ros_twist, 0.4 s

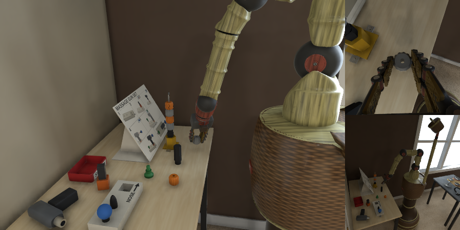R 415 -299 826, 18 -53 -83, -94 -33 0, 38. Base. Camera 340 821 1370, 16 -92 -35, -99 -15 -4

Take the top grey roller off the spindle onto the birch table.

twist: {linear: {x: 0.001, y: -0.002, z: -0.062}, angular: {x: 0.00, y: 0.00, z: 0.00}}
gripper: {position: 0.000}
cmd_vel: {linear: {x: 0.000, y: 0.000}, angular: {z: 0.000}}
